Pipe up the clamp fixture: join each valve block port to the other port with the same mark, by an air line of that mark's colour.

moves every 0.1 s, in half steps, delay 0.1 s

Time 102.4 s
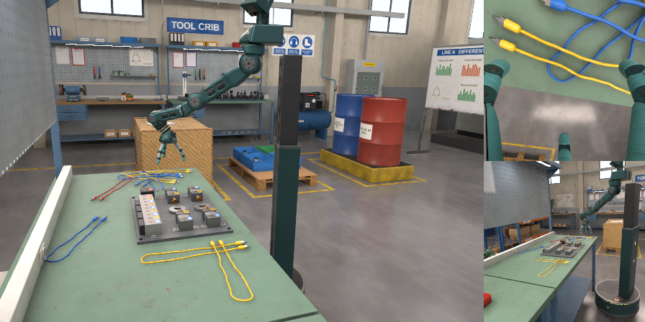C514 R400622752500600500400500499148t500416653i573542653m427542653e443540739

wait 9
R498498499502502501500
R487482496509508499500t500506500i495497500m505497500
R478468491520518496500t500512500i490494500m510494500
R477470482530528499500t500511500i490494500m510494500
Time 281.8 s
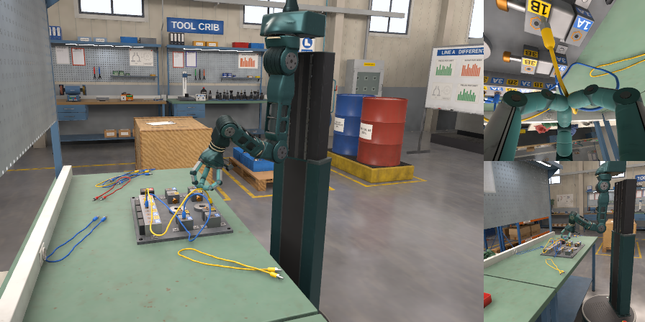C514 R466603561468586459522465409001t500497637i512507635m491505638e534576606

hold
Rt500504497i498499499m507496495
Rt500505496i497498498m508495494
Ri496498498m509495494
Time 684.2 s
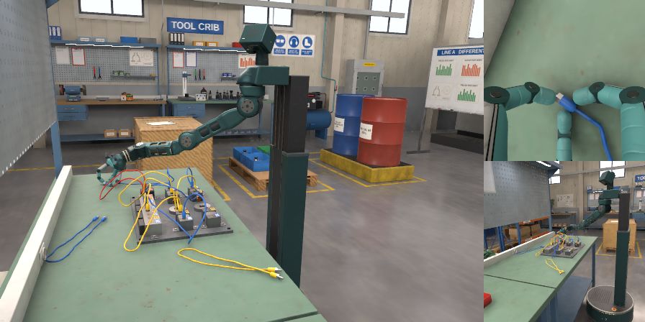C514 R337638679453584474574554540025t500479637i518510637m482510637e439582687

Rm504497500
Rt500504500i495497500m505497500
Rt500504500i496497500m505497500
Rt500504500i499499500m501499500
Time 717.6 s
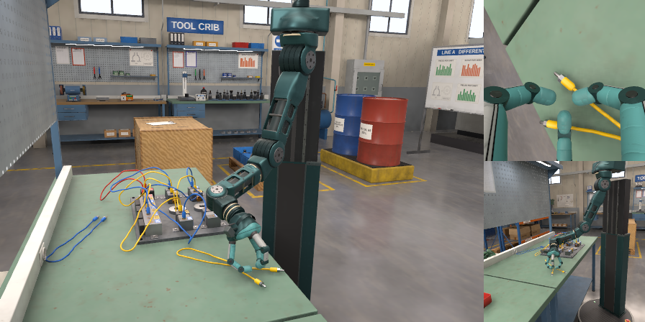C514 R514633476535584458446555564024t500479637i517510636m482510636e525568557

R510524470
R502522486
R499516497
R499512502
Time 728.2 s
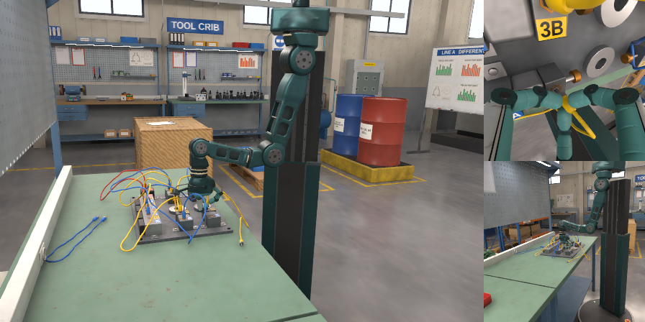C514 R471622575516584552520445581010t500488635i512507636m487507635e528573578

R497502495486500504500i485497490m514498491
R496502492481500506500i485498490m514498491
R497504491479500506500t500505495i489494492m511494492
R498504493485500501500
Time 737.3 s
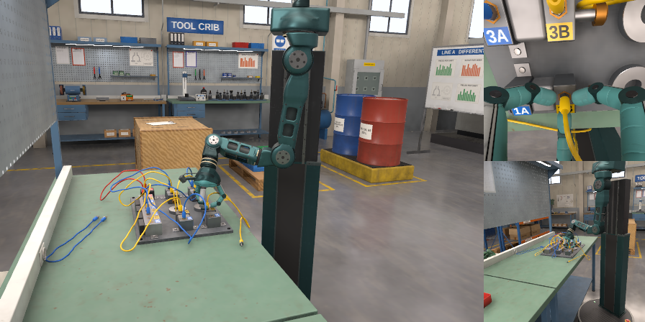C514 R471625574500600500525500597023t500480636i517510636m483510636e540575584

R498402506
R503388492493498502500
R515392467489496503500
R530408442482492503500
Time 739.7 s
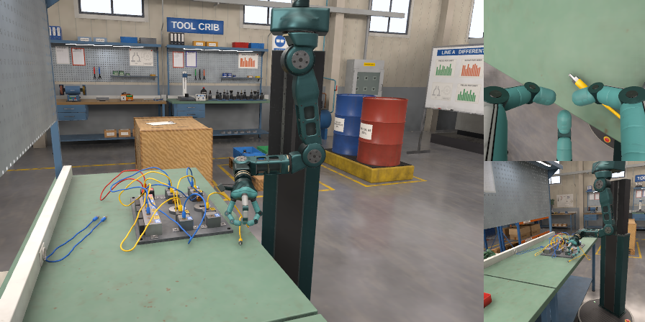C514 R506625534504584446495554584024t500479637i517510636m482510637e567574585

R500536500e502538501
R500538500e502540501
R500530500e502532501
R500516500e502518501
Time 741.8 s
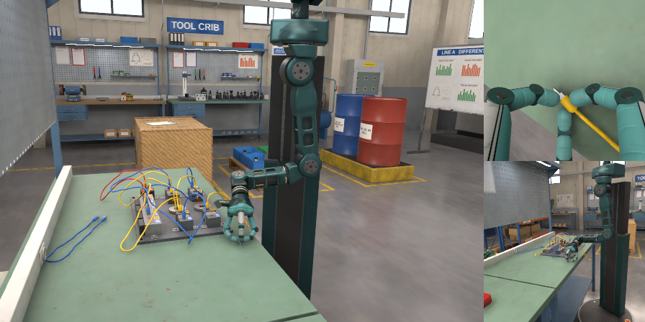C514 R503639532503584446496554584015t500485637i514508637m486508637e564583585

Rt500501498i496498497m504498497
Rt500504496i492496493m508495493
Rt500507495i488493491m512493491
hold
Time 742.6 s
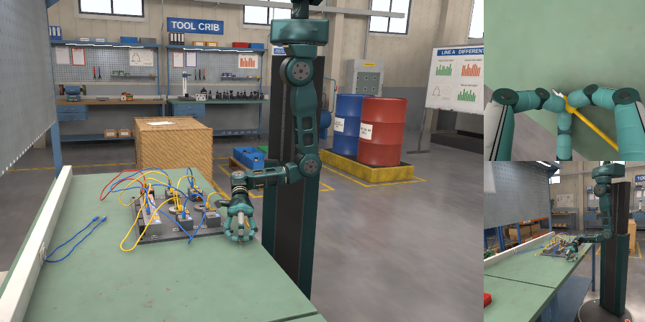C514 R503639532503584446496554584008t500492631i512507636m487507636e564583585

R500494500t500499502i488494490m512494491
R501484498i487494490m513494490
R500474500i487494490m513494490
R502460501499500502500t500499502i487494490m513494490
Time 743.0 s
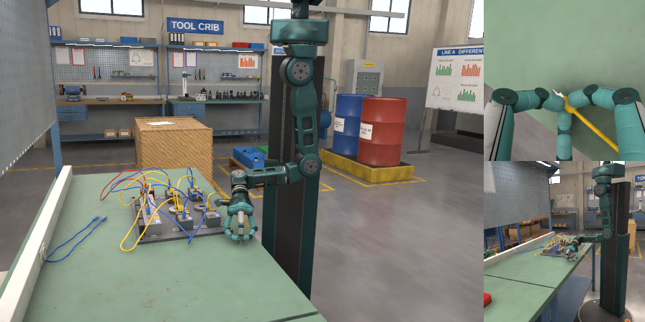C514 R503637532503584446496554584008t500491632i512507636m487507636e564583585

R500444500i487494490m513494490
R495424503501502503500i487494490m513494490
R488402504501504504500i487495489m513494489
R482390511502506507500i487495489m514494489
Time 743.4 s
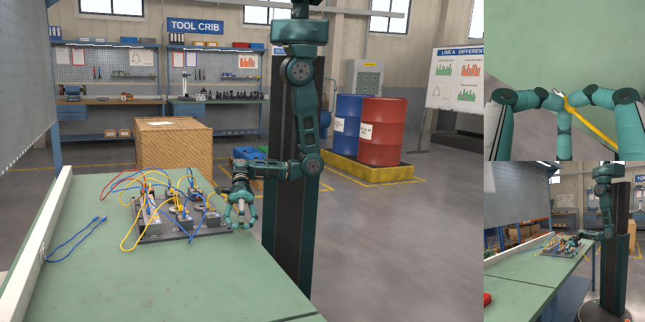C514 R502625532501584446496554584009t500491633i512507636m487507636e566583586

R475390519502508507500i487495489m514494489
R469394530501508509500i486495489m514495489
R463400541503508509500i487495490m513495490
R460408552503510509500i486495489m513495489
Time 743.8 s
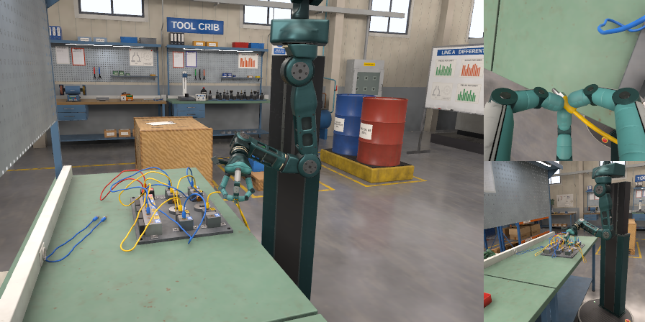C514 R497601536493585447497553585009t500490633i512507636m487507636e562584584

R458416564506510508500i487495489m514495489
R457422572506510508500i487495489m514495489
R455428578508510509500t500500502i486495489m514495489
R452436581510512509500i486495489m514495489
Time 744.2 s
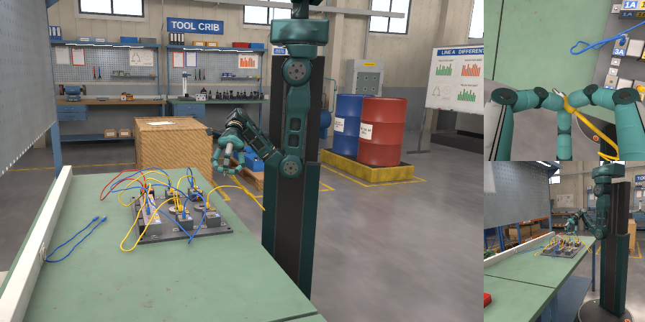C514 R487582550483585451500550587009t500490633i512507636m487507636e546585584

R447442579510514509500i486495489m514495489
R433450570511514510500i486496489m514495489
R415460558515512511500i486496489m514495489
R403474533518510508500i486496489m514495489
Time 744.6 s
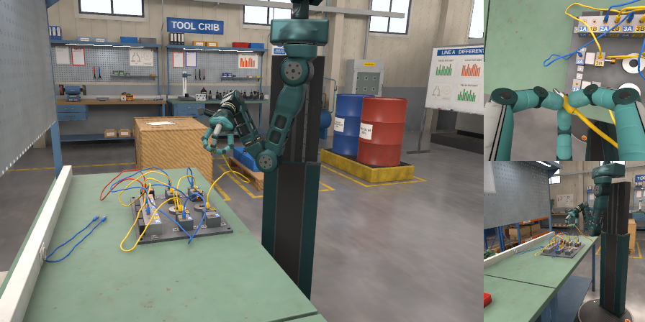C514 R475569567472587460506544590009t500489634i512507636m487507636e526581592

R391488504522506503500i486496489m514496489
R399498486523504501500i486496489m514496489
R422502481521502501500i486496489m514496489
R453502484515500501500i486496489m514496489
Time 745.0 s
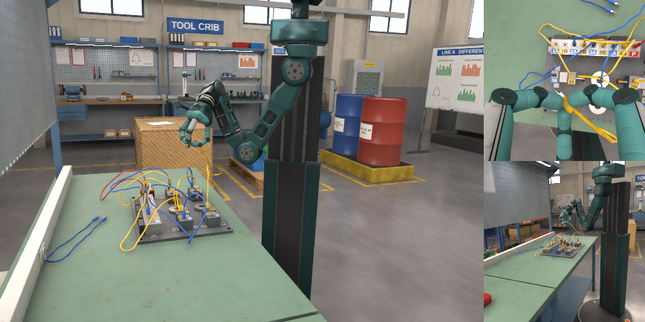C514 R452565570467591475509530595010t500489634i512507636m487507636e508574593

R482500492i486496489m514496489
R498500499502500501500t500500501i486496489m514496489
Ri486496489m514496489
Ri486496489m514496489
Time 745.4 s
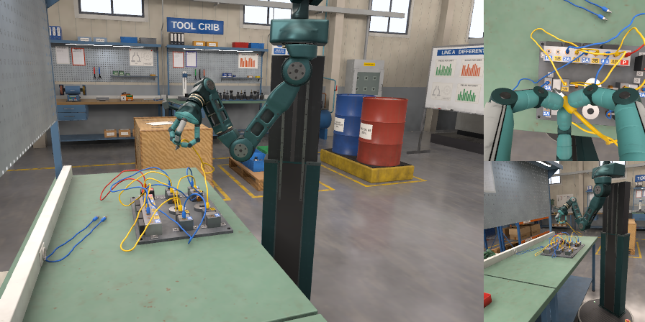C514 R446566568467593481509523597010t500489634i512507636m487507636e503571591

Ri486496489m514496489
Rt500501500i486496489m514496489
Ri486496489m514496489
Ri486496489m514496489
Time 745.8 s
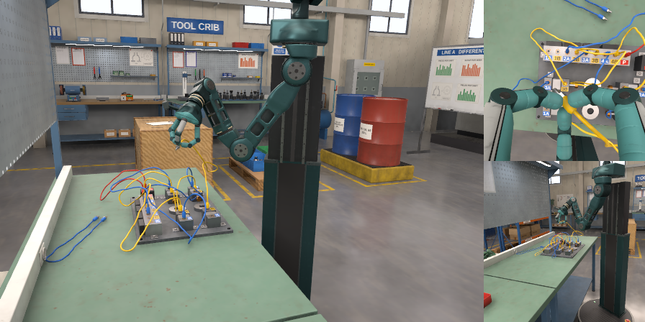C514 R446566568467593481509523597010t500489635i512507636m487507636e503571591

R492512491504500499500i486496489m514496489
R475530475511500497500i486496489m514496489
R458548461521496494500i486496489m514496489
R445564450533492490500i486496489m514496489
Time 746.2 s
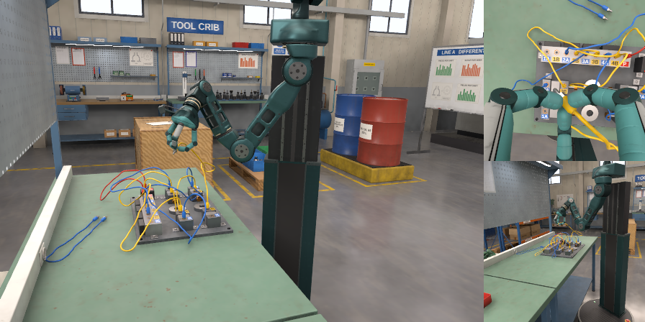C514 R443570565469594486509517598010t500489635i512507636m487507636e503571588

R439576448540492486500i486496489m514496489
R440582451544490483500i486496489m514496489
R446588459544488483500i486496489m514496489
R450592467543488485500i486496489m514496489
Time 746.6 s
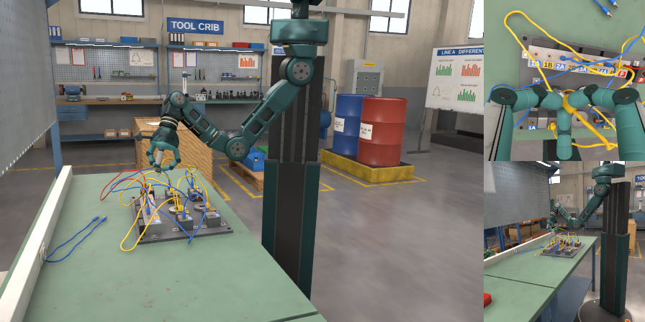C514 R430588555481597514502486599010t500489635i512507636m487507636e497567576

R460592474542488487500i486496489m514496489
R473590480540490488500i486496489m514496489
R483586488537490489500i486496489m514496489
R491572495530490491500i486496489m514496489
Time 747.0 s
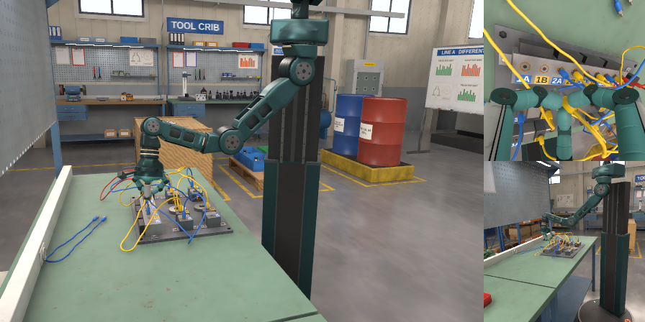C514 R423608550489590543491456590010t500489635i512507636m487507636e490559564

R499552497521492494500i486496489m514496489
R502524501509496499500i486496489m514496489
R502506501i486497489m514496489
Ri486497489m514496489
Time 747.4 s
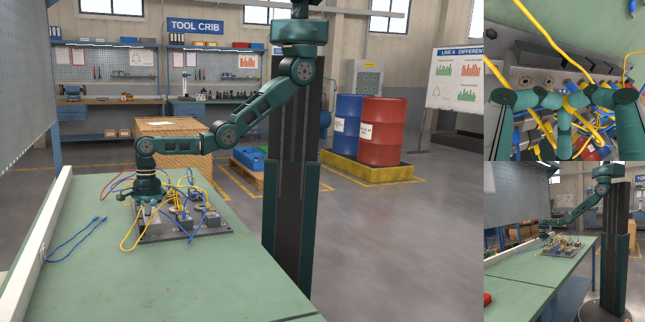C514 R423617550490584554485445582010t500489635i512507636m487507636e487553558

R500500500500500500500i486497489m514496489
Ri486497489m514496489
Ri486497489m514496489
Ri486497489m515496489
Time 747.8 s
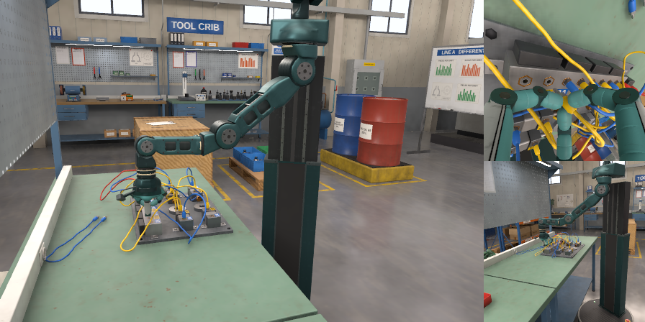C514 R423617550490584554485445582010t500489635i512507636m487507636e487553558

Ri486497489m515496489
Ri486497489m515496489
R500508500i486497489m515496489
R500518500501500498500i486497489m515496489
R500520500i486497489m515496489
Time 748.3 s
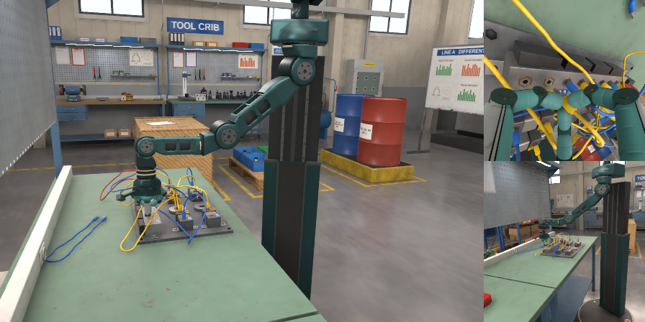C514 R423618550490584554485445582010t500489635i512507636m487507636e487553558

R500516500i486497489m515496489
R501512498i486497489m515496489
R501508498t500506496i488493491m513493491
R502508501498500499500
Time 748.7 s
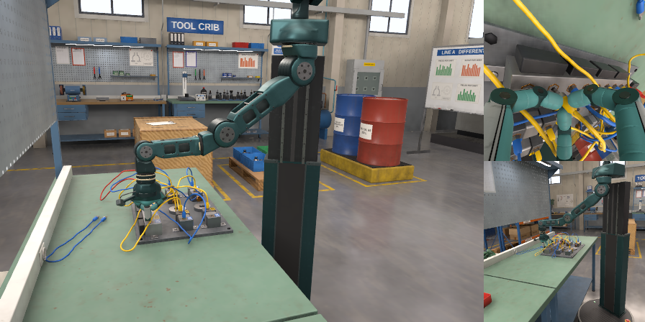C514 R423621550490584554485445582010t500489635i512507636m487507636e486551558

hold
R500502500i487493491
Rt500502500
hold
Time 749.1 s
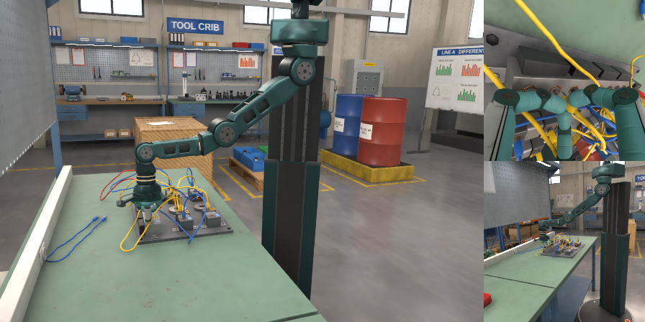C514 R423622550491584553485446583007t500494630i512507637m488507637e486551558

R501500496498500499500i487492490m513492490
R500500494494500500500
R500502494490500499500t500501501
R501502492486500498500i487493491m513493491
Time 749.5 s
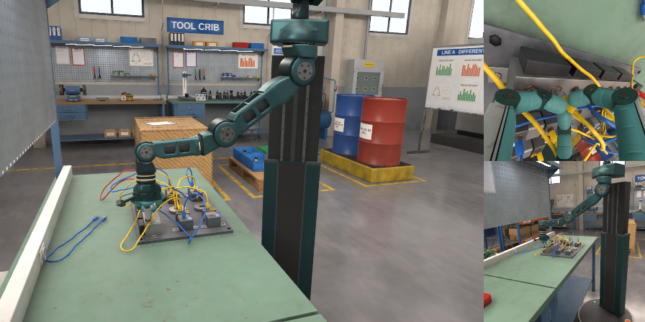C514 R423622550491585551485448584006t500494631i512507637m488507637e486551559

R501504492484500497500i488493491
R501504492484500497500t500500501i488493492m512493492
R500504494489500496500t500500501i489494492m511494492
R499504496495500496500t500499501i490494493m510494493
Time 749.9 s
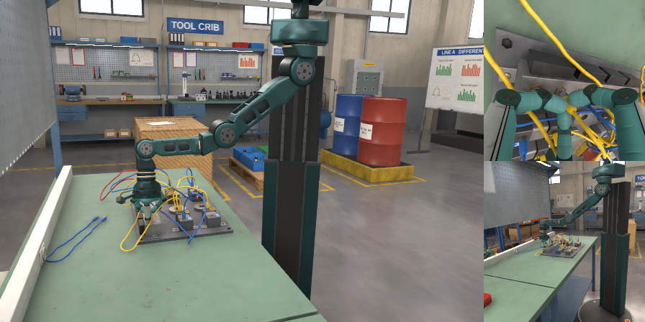C514 R423622548492590542484457589006t500494632i512507637m487507637e486553561

Rt500499501i491495494m509495494
R501502498499500497500t500498502i492495495m508495495
Rt500495504i497498499m503498499
hold
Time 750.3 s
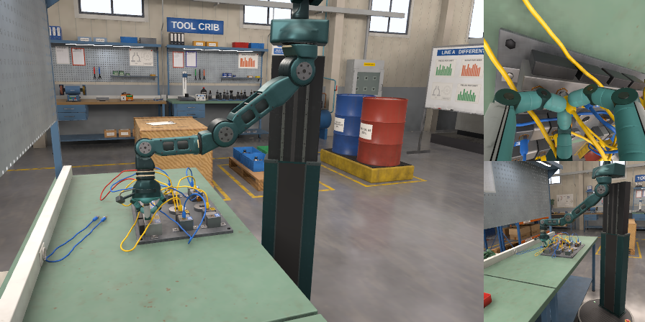C514 R423622548494591540483459590007t500493633i512507638m487507637e485551562

Ri496498498m504498498
Rm505497498
Ri495497497m505497497
R500500500m506497497
Ri494497496m506496496
Ri494496496m507496496
hold
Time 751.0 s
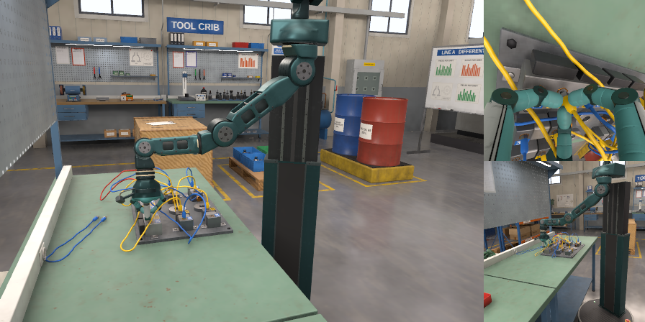C514 R423622548495592540483460590010t500489637i513507638m487507638e485551562

Ri493496495m508495495
R501502498i492495495
Ri492495494m509495494
R501504496502500501500i491495494
Rm510494494
Ri490494493m510494493
hold
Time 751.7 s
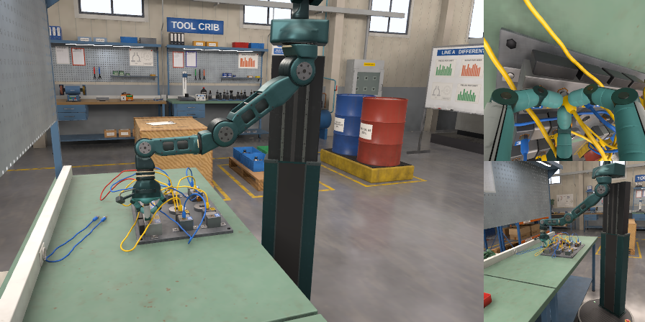C514 R423622548494591541483459590010t500489637i513507638m487507638e485551561

Rm511494492
R498500499i489494492
Ri489493492m512493492
Ri488493491m512493491
R501500498m513493491
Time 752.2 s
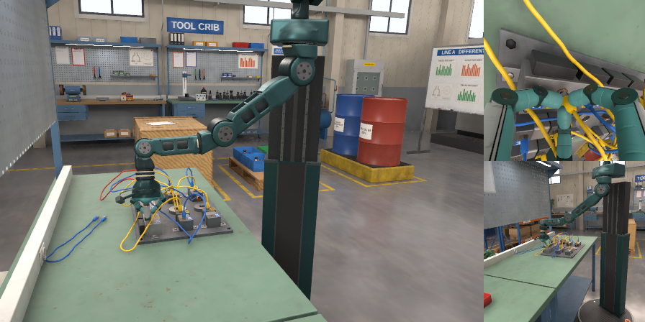C514 R423622548494591541483459590010t500489637i512507638m487507638e485551561

R500500500i487493490
Rm513492490
Ri487492490m514492490
Ri486492489m514492489
Rt500497500i489493489m512493489
Rt500495500i491495489m510494489
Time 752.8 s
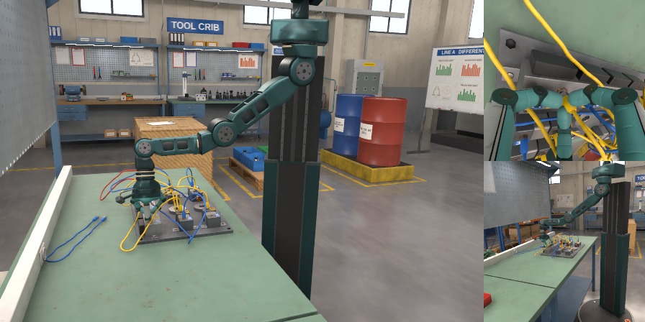C514 R423622548494591541483459590010t500489637i512507638m488507638e485551561

Rm509495489
hold
R499498497498500499500i491495491
R500496500484500499500m509495492
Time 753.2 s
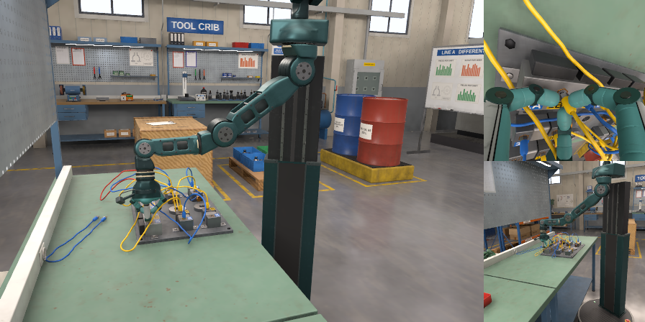C514 R423623548495591541483459590014t500484637i513507636m487507636e485551562

R501496503470500496500i492495492
R500498506465500497500m508495493
R500498506463500496500i492496493
R500500506463500496500
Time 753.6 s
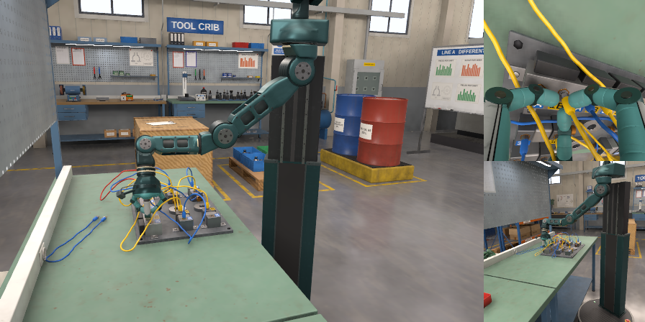C514 R423623548497597523482476596014t500484637i513507635m487507635e485554568

R498500506466500495500i493496494m507496494
R499500504478500497500i493496495m507496495
Ri494496496
R499500502i494497497m506496496
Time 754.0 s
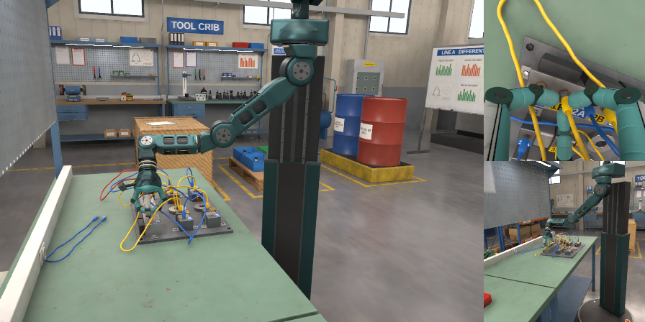C514 R423623548500600500482500598013t500484637i512507634m488507634e485555575

Rm506497497
Rt500503500i499499500m502499500
Rt500505500i502501502m499501502
Rt500505500m498501502
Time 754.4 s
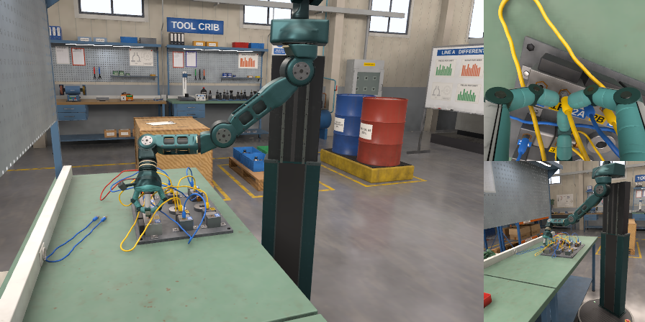C514 R423623549500600500482500598013t500484637i512507634m488507634e485555575

Rt500505500i502501502
Rt500505500
Rt500503497i496498497m505497497
Rt500509491i486492489m514492489
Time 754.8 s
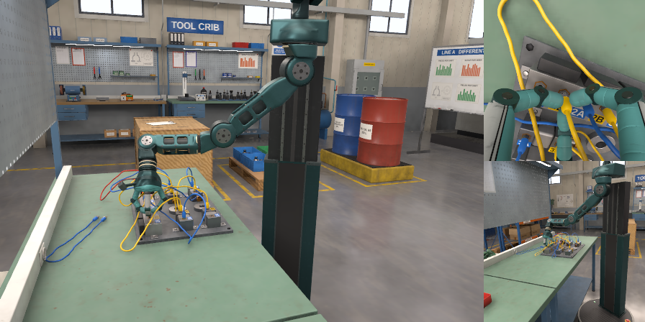C514 R423623549500600500482500598012t500490637i514508636m486508636e485555575

Rt500515485i479488480m522487480
Rt500513489i483490486m518490485
Rt500512490i484491487m517490486
Rt500514488i482489484m519489483
R501504503501500498500t500516486i480488481m521488480
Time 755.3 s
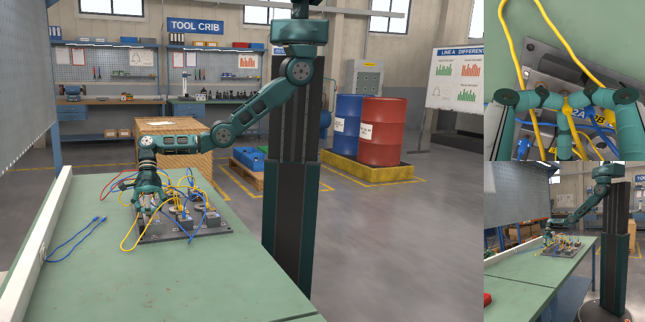C514 R423623549500600500482500598008t500491635i512507634m488507635e485555575

R504512501t500517485i479487480m522487479
R504516501501500498500
R506522502501500496500
R508528503
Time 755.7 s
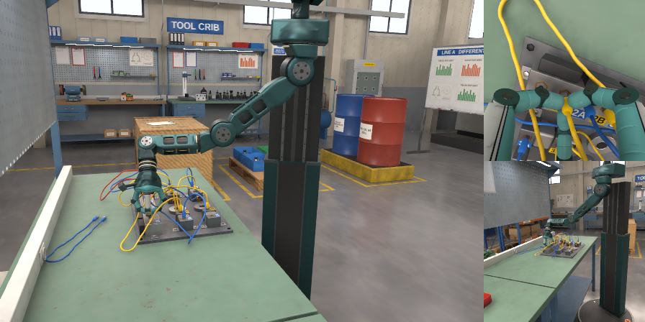C514 R423623548500600500482500598008t500491635i512507634m488507635e484554575

R508532503
R509536505502500494500
R508532507
R510532508
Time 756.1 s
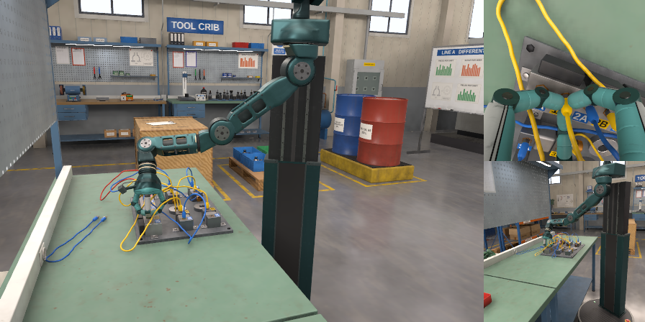C514 R423625548501600500482500598008t500491635i512507634m488507634e482552574

R508530507
R506518506501500498500
R503506505500500500500
R502504507
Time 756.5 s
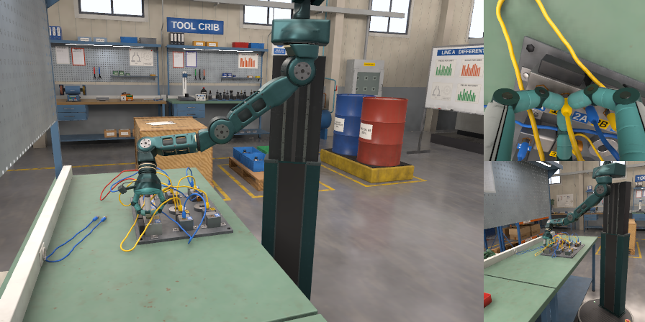C514 R423625548500600500482500598008t500491635i512507634m488507634e483553574

R502504507500500500500
hold
hold
R499500502500500500500
